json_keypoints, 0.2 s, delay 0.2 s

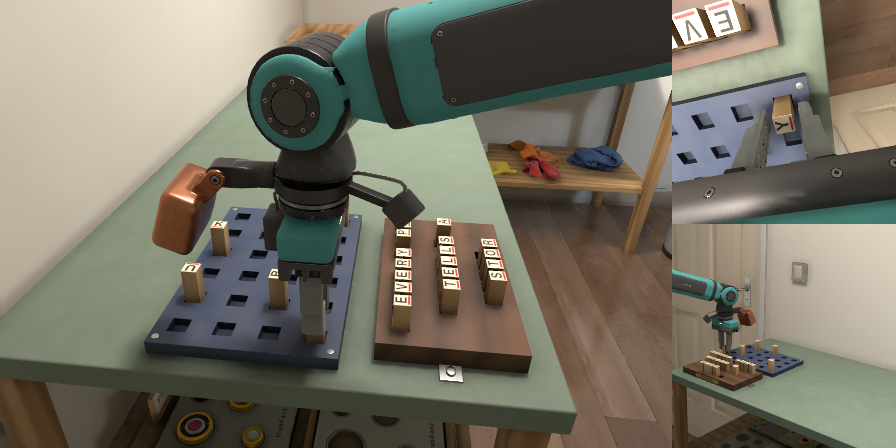R 660 436 36, 0 0 -100, -76 65 0, 30. Camera 299 655 371, 72 -49 -49, -56 -83 1
{"arm": {"points": [659.6, 435.8, 155.6, 678.6, 419.3, 35.7, 640.9, 451.9, 35.6]}}

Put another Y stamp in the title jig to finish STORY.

{"arm": {"points": [659.3, 436.3, 156.0, 666.9, 429.4, 36.0, 651.8, 442.5, 36.0]}}
